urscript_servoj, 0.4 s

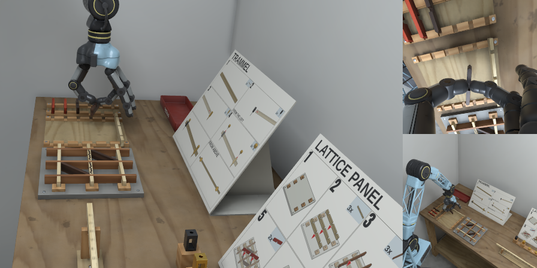R joints 5 26 -2 119 1 35 24, 614 -71 67, 0 -1 -100, 85 -53 0, 0, tips 0 -14 159, 30 95 176, 0 9 161, -30 96 176. Torso joints 490. Camera 115 -1386 569, 51 78 -38, 86 -50 11
servoj([0.0906, 0.4582, -0.0402, 2.0747, 0.0215, 0.6096, 0.4179])
rq_move(255)
set_thumb([0.000, -0.014, 0.159])
set_index([0.030, 0.095, 0.176])
set_middle([0.000, 0.009, 0.161])
set_ring([-0.030, 0.096, 0.176])
set_torso([0.490])

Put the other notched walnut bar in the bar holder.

servoj([-0.0427, 0.4851, 0.0125, 2.0252, -0.0120, 0.6270, 0.4468])
set_thumb([0.000, -0.005, 0.153])
set_middle([0.000, -0.005, 0.152])
